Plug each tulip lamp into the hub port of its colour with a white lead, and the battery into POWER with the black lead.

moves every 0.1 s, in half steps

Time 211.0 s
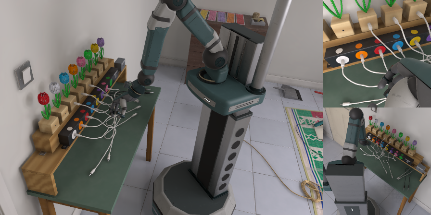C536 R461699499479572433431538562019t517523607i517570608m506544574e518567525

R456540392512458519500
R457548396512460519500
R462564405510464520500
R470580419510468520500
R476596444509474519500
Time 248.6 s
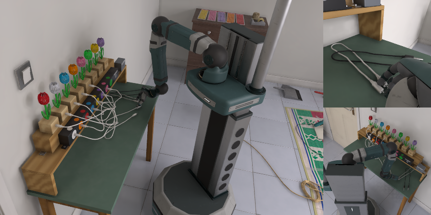C536 R482753612442581486491510599044t515506621i515588621m506543575e510622598

R495508483500496500500i500500501
R491506473499494499500
R487504471497494500500
R492496480
R498486491i499497500
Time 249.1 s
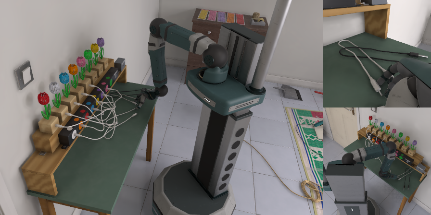C536 R481753607443581484487510599045t515506621i516588622m506543575e508623595

R497482500
Ri500500499
Ri500501500
Ri500501500
hold
R497500503501500501500t500506494i501488486
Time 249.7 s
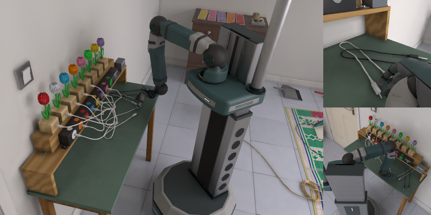C536 R481751607443581484487511599044t515506621i515588621m506543575e508620595

R494504508504500504500t501512486
R486506518507500507500t501511487i501490489
R480508529511502512500t501508492i500499497
R480506529512502513500t500501497i500497499
R485506522508502509500t500500499i500499500m500500499
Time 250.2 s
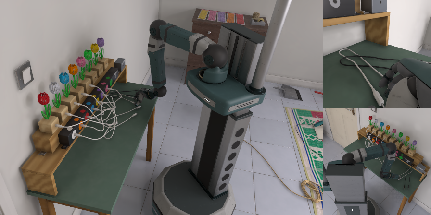C536 R476753612437577490488503599025t516519607i516575608m506543575e508626596

R491502514505502506500t500502499i501497499m500500498
Ri500499500m500500499
Ri500497499
Ri500500501m500500501
Rt500501500i500497500m501500500
Rt500500501i500501500m500500501
hold
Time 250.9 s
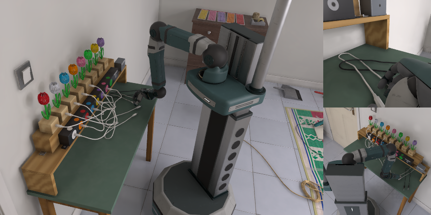C536 R475753614434575492488500599021t516522606i517571607m506543574e508628596

Ri500502500
R500502500
hold
hold
hold
R501502504502496490500t501505499i500495500
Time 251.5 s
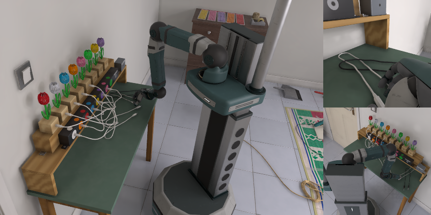C536 R475753614435576492488500599021t516522607i517572607m506543575e508628596

R501508510502492482500
R498512510502492485500
R500516506502494487500t500502500i500495500
R501520501502496493500
R501520501t500502500i500495500
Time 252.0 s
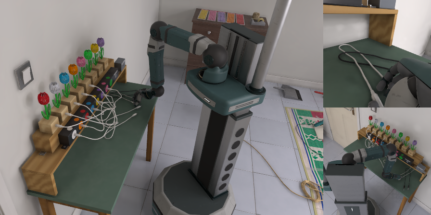C536 R476757616444582490482499598012t517527606i517565608m506543574e509628597

R501516499t501503500i501495500
R500514497i501495500
Rt500503500i500495500m501501501
Rt499498500i500495500
Rt500499500i500499500
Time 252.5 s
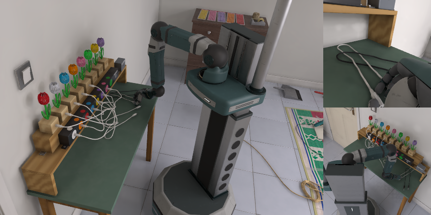C536 R476757617445583491481498598007t518529606i518559608m506542573e510628598

Rt500501499i501498498m501501500
Rt500504499i500498498m501500498
R495514491494500500500m501500497
R494512487496492490500t500503499i500497499m501500497
R492512483501482477500t500502500m501500497
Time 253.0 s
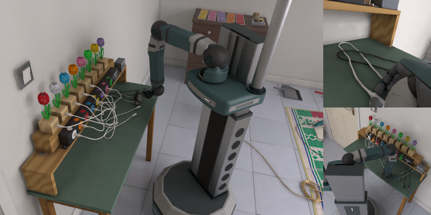C536 R477757617450586490476498597002t518533605i519557607m506543570e510627598

R488510481506466465500t500502500i500497500m501500497
R485508478512452457500t500502500m500500497
R484504479519442456500i500497500m500500497
R487500482523438457500t500502500m500501498
R490502483530434462500m500501498
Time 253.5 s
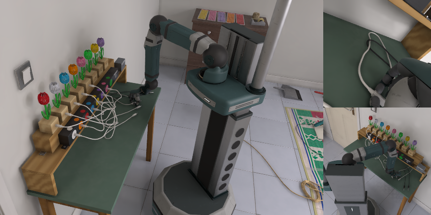C536 R476758614492599494433499574001t518534606i519557608m507543566e508619594

R491502487534432466500i501496498
R492502488537434472500
R495502488541434476500
R498502491545436481500
R499502493549440485500
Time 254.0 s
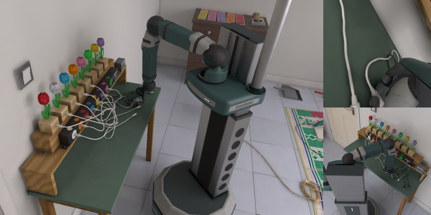C536 R475758613507594533402500521001t518534606i519556607m506544565e504619590

R500502494553446493500
R500502494554454497500
R502504493545464499500
R502504496533476500500
R501502499517488501500
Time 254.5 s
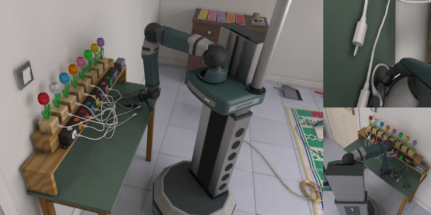C536 R474757613492574567401500488001t518534606i519556607m506544565e502627588

hold
hold
R497490500501498499500t500502499m500501500
R492474500503494494500t501505497i501493497
R472452496507482480500m500501499
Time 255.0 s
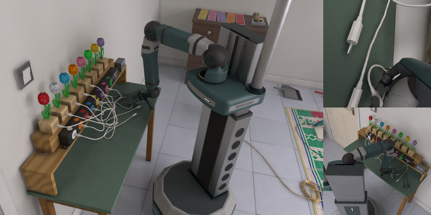C536 R473753613492572568402505483001t518534606i519556607m506544565e502625587

R455436492513468467500t500503498i500496498m500501498
R451432488516458458500i501497499
R457434485516452453500
R467436481515450454500i501496498
R474438480513450455500t500504498i500495497
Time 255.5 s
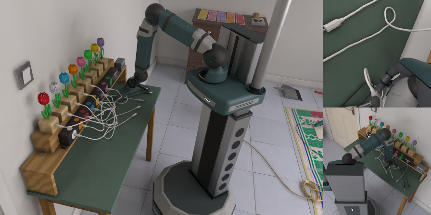C536 R462735609488565575427545449001t518534606i519556608m506545563e502601578

R480440481512448457500t501505497i501494496
R481442482510446458500t500506497i501493496
R478444485508450461500t501507496
R475446490504454466500
R475456496503466476500
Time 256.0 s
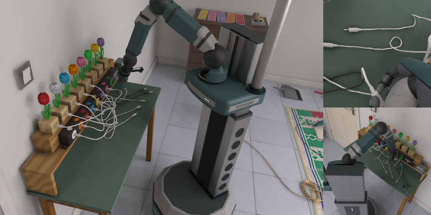C536 R455719605476565572477568431001t518535606i519556607m506545563e507586571

R479470500501480486500t501508496i502491496
R487486501500492494500
hold
R500500500500500500500
hold
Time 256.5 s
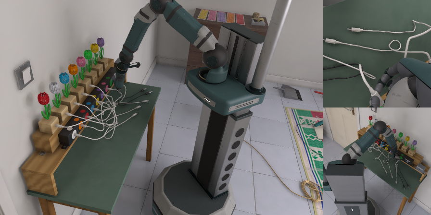C536 R453717605474566571484569430001t518535606i520555608m506545563e507585569

Rt500505498i500494497
Rt500503499i499496498
hold
hold
hold
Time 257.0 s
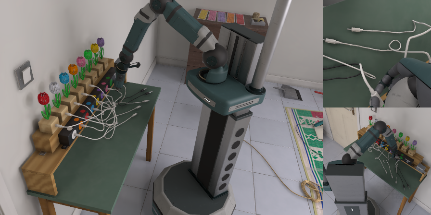C536 R453717605474566571484569430001t518534606i519556608m506545563e507585569

R496504501
R493504501
R490504501
R490502501
R490500501500498500500
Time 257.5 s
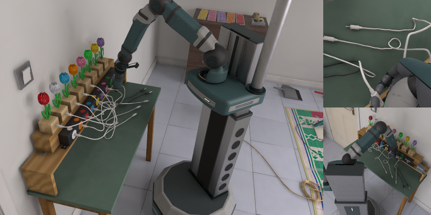C536 R451718606474566571484569430001t518534606i519556608m506545563e506586570

R490498501
R493498501497500494500
R494496500495502491500
R494494500493502490500
R496494498495502491500
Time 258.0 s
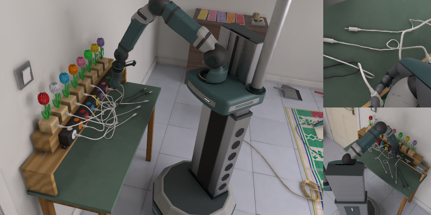C536 R449717605479570568488568427001t518534606i519556608m506545563e506587569

hold
R499500501499500499500
hold
hold
Rt500505497i501495497m500499501
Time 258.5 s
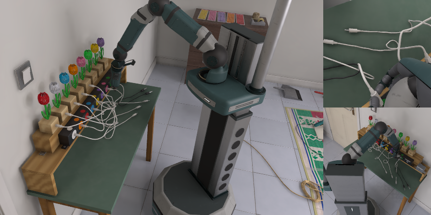C536 R449717605480571568489567427001t518534606i519556608m506545563e505587569

R499500499t500509495i502491495m500499502
R496498498t501514492i503487492
R493498501m500501500
R489498502t501516491i503485491
R486500502t501519489i504483489m500500499
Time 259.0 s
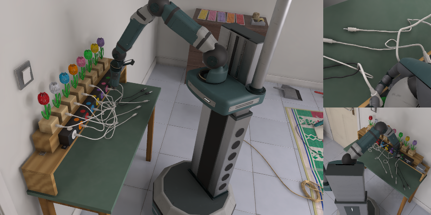C536 R448716606480571568489567427001t518534606i519555608m507545564e505588569

R490500501t502521487i505480486m500500499
Rt502524484i505478483
Rt503526481i506476480
R496498501t503528479i506475478
hold
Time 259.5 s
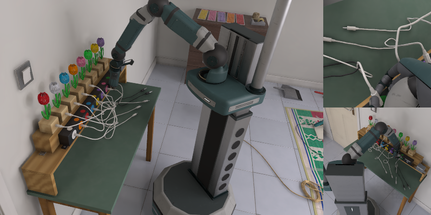C536 R447717606480571568489567427000t518535607i519555608m507545563e505588569

hold
R494498500
R490498501
R486498502
R484498503
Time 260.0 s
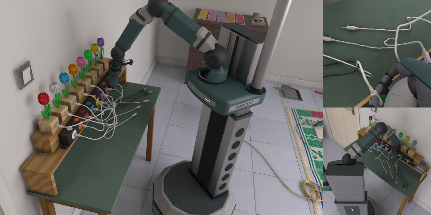C536 R446717606481571568489567427000t519535607i519555608m507545563e504589569

R484498503501498501500
R484498503
hold
hold
R491498502
R500498500
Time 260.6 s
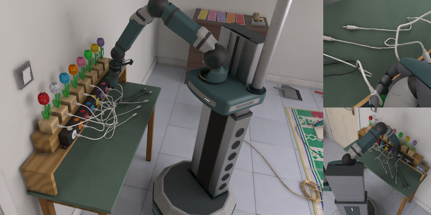C536 R446717606480571568490567427000t519535607i519555608m507545563e504589569

R503498500
R504498499500502500500
hold
R504498499
hold
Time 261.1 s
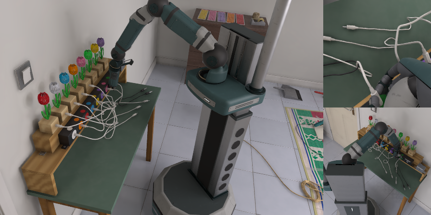C536 R446717606480571568489567427000t518535607i519555609m507545563e505588569

hold
hold
hold
hold
hold
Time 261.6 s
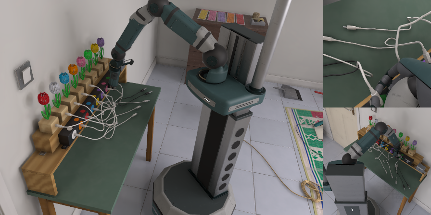C536 R447716606480571568489567427000t518535607i519555609m507545563e505588570

R500498497t502517490i503484489
Rt500502499i500498499
Rt500498500i500502500
Rt500496500i500504500
Rt500491499i499510499m500499502
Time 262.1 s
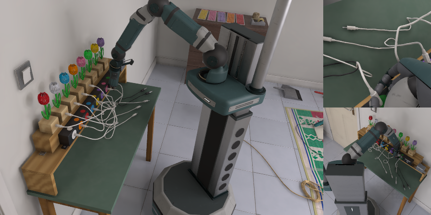C536 R447716606480571568489567427003t518533607i519558609m507545563e505588569

Rt499484499i498518498m500499506
Rt499490500i498513499
Rt499496500m500500506
Rm500500506
hold
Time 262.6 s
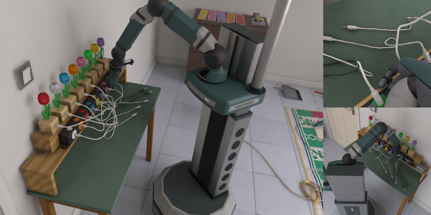C536 R447716606480570568489567427022t516521606i517572608m507544571e505588569

Ri499502500
hold
R504496496
R514486495500504500500
R537476493499512501500
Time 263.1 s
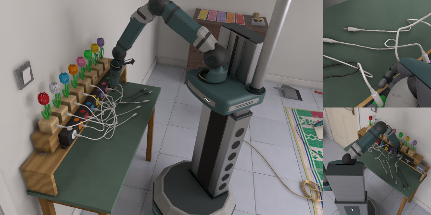C536 R449715606481571568487567427022t516521606i517573608m507544574e506587569

R570472496497524506500
R595482500495538510500
R610496505494550511500
R612512517491564514500i500499500
R607524532491578519500
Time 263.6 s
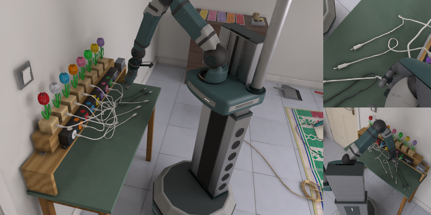C536 R477713608505574567448559439022t516521606i517573608m507544574e516576572

R594532547489588524500
R572538559486592526500
R553540570486594529500
R540542577487592531500
R530544578487588533500
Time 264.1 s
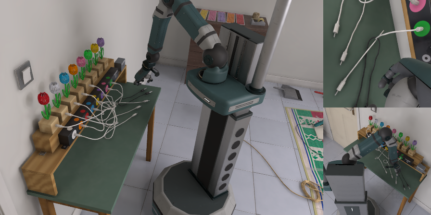C536 R494725624532587539406534501022t516521606i517572608m507544574e521582587

R526548579488586535500
R522554580488584538500
R520560576488582540500
R520570566490576539500
R516580553491568538500
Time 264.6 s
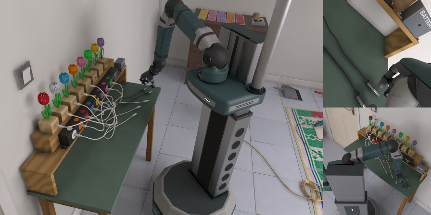C536 R499742642516599507426507567022t516521606i517572608m507544574e526600603

R511576539494552532500
R506556519496530520500
R503534506498514510500
R501514501
hold
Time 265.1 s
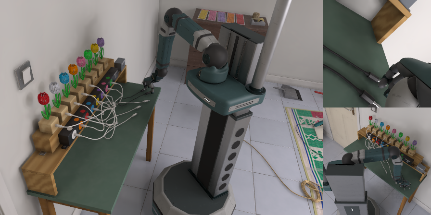C536 R499753646504600502441501581022t516521606i517572608m507544574e527613609

R500500500
hold
R497502497t501505500i501495500
R490506492501498501500
R485512489501496501500i501495500
R486518491t500502500i500495500
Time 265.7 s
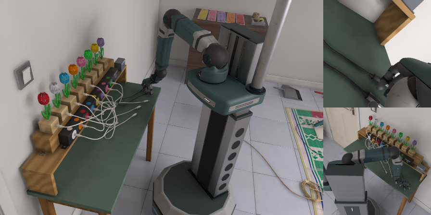C536 R497755644503600503440500580014t517526606i518567608m507544574e525615609

R490520495500498500500i500495500
R494522497t500502500i500495500
R499518499t500503500i500495500
Rt501504500i501495500
Rt500504500i500496501
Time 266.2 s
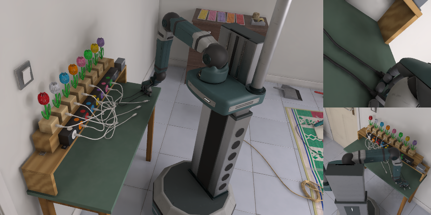C536 R496758644503600503439499580007t517530606i518560607m507544574e524619609

Rt500504500i500496501
Rt500504500i500495500
Rt500499500i500499500
R500504497502494496500t501501498i501498498m500500499
R500504497506482489500t501502498i501497498m500500497
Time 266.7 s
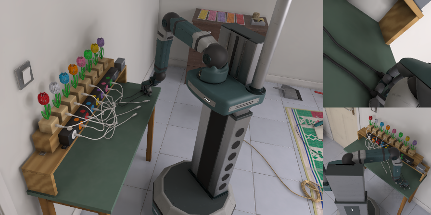C536 R496759644505600504437500577004t518532606i519557607m507544573e524619609

R499502499516468482500t501504499
R499500499525454477500t500503499m500500497
R497502497532446473500m500500497
R499502496538446473500m500500497
R500502494542450478500m500500497
